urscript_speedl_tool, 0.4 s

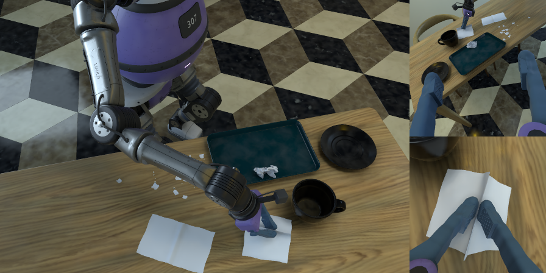R 154 842 332, 54 83 -11, -20 0 -98, 2. L 222 590 948, -26 35 -90, -96 1 28, 100. Camera 892, 0 81 59, 100 0 0

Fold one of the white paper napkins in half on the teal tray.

speedl(in_tool([0.106, -0.040, -0.194, 0.11, -0.03, -0.20]), a=5) # right
rq_move(244) # right
speedl(in_tool([0.000, 0.000, 0.000, 0.00, 0.00, 0.00]), a=5) # left
rq_move(0) # left
